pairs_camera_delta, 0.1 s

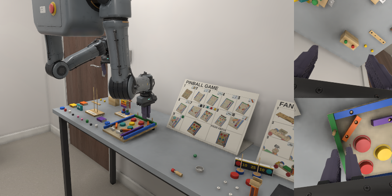R -5 101 1322, 2 94 34, -75 24 -62, 15. L -234 -166 1544, 7 88 47, -94 -9 32, 94. Base. Camera 536, 3 -96 -28

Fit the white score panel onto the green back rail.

R: position x=-32 y=-1 z=-24 rotation rx=+0.0 ry=+16.9 rz=+6.0 | L: position x=+0 y=+0 z=-1
